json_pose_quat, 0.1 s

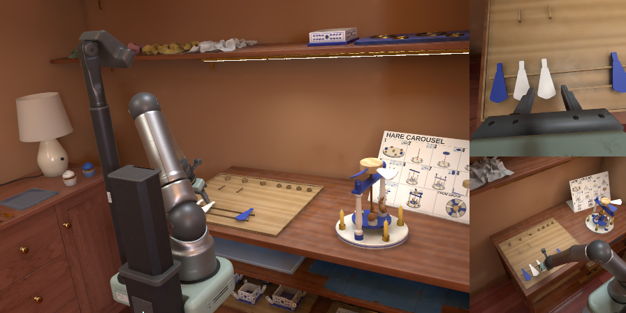R 480 291 853, 49 0 -87, 0 -100 0, 53. Camera -850 -786 1594, 79 53 -32, 52 -85 -10
{"arm": {"position": [0.480, 0.291, 0.853], "rotation": [0.000, -0.967, 0.001, -0.255], "gripper": 0.053}}

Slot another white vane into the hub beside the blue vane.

{"arm": {"position": [0.479, 0.296, 0.851], "rotation": [0.004, -0.967, 0.001, -0.256]}}
